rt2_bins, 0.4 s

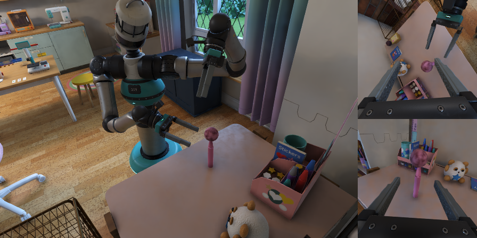R 320 321 138, 19 95 -25, 98 -20 2, 80. L 302 361 313, 56 -20 -81, -82 -30 -49, 80. Camera 890 441 645, -78 -22 -59, -22 97 -8

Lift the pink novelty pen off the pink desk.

0 128 132 128 127 128 130 0 128 128 129 131 129 126 0
